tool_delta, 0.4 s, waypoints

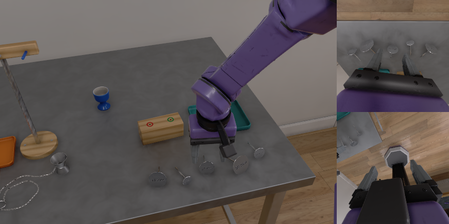R 416 327 464, 0 100 0, 100 0 3, 94. L 77 565 504, -1 99 10, -100 0 -5, 56. Camera 639, -2 65 76, 100 3 0

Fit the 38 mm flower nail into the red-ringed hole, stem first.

R500500500 L500500556500500500500
